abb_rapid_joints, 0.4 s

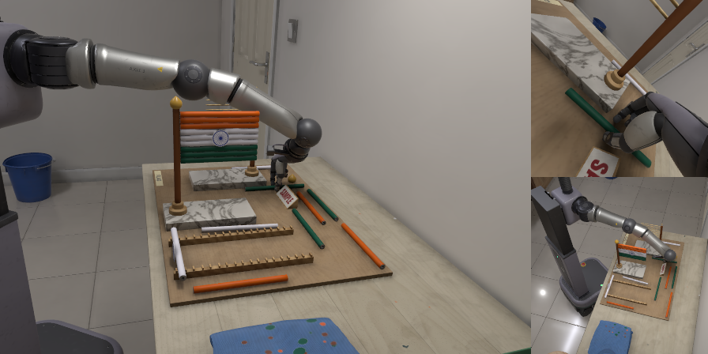R joints 90 59 -26 30 -118 85 65, 351 -581 821, -9 11 -99, 82 57 -1, 10, tips 12 23 105, 13 55 105, 5 36 63, -9 34 55. Torso joints 757. Base. Camera -643 -846 1257, 89 26 -37, 31 -95 6
MoveAbsJ [90.0,59.3,-26.2,29.7,-118.4,84.6,65.0], vmax, fine, tool0;
g_MoveTo 10.4;
Set_thumb [12.3,22.8,104.5];
Set_index [12.7,55.2,105.1];
Set_middle [5.1,36.4,62.8];
Set_ring [-8.5,33.8,55.5];
Set_torso [756.8];
Set_base [0.0,0.0,0.0];

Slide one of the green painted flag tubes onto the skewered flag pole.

MoveAbsJ [89.9,59.3,-26.1,29.6,-118.4,84.7,65.1], vmax, fine, tool0;
g_MoveTo 1.2;
Set_thumb [12.3,30.1,104.6];
Set_index [12.8,49.6,105.2];
Set_middle [5.1,36.3,62.8];
Set_ring [-8.5,33.6,55.9];
